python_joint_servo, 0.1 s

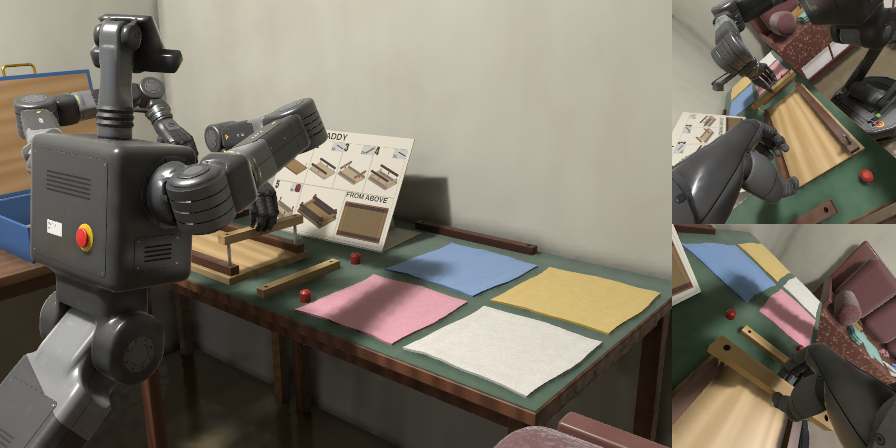R joints 113 -8 -103 78 -75 115 -5, 434 34 874, -3 1 -100, -4 -100 -1, 18, tips 16 32 124, 22 65 125, 4 65 125, -12 65 121, -28 62 109. L joints -47 112 61 82 138 -89 -82, 460 381 951, 1 0 -100, 7 100 0, 39, tips 15 -20 125, 21 -74 125, 4 -74 125, -13 -75 122, -27 -76 110. Torso joints 183. Base. Camera -675 -1132 1349, 73 62 -29, 64 -77 -3
right.servo_j([1.973, -0.141, -1.800, 1.361, -1.311, 2.008, -0.094])
right.gripper.move(0.018)
right.move_thumb(0.016, 0.032, 0.124)
right.move_index(0.022, 0.065, 0.125)
right.move_middle(0.004, 0.065, 0.125)
right.move_ring(-0.012, 0.065, 0.121)
right.move_little(-0.028, 0.062, 0.109)
left.servo_j([-0.823, 1.959, 1.064, 1.423, 2.409, -1.549, -1.434])
left.gripper.move(0.039)
left.move_thumb(0.015, -0.020, 0.125)
left.move_index(0.021, -0.074, 0.125)
left.move_middle(0.004, -0.074, 0.125)
left.move_ring(-0.013, -0.075, 0.122)
left.move_little(-0.027, -0.076, 0.110)
torso.move(0.183)
base.move(0.000, 0.000, 0.000)

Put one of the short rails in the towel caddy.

right.servo_j([1.962, -0.142, -1.800, 1.358, -1.322, 2.008, -0.093])
right.gripper.move(0.003)
right.move_thumb(0.017, 0.058, 0.114)
right.move_index(0.021, 0.050, 0.120)
right.move_middle(0.005, 0.057, 0.122)
right.move_ring(-0.012, 0.062, 0.120)
left.servo_j([-0.825, 1.960, 1.063, 1.422, 2.409, -1.548, -1.435])
left.move_index(0.021, -0.075, 0.125)
left.move_ring(-0.013, -0.074, 0.122)
